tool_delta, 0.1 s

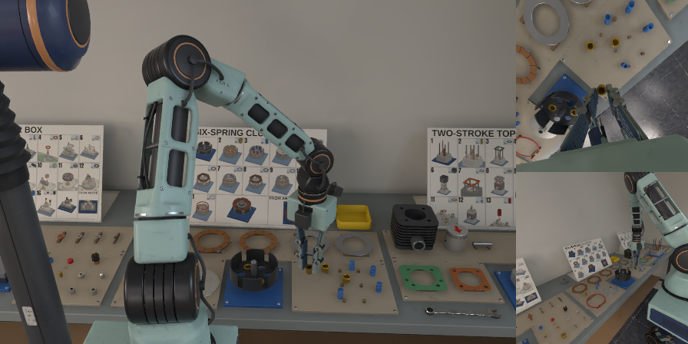R 111 724 910, 0 100 1, 84 0 -55, 21. Base. Camera 824, -1 47 88, 100 2 0

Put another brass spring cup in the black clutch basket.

R493442477500499500497 B500500500
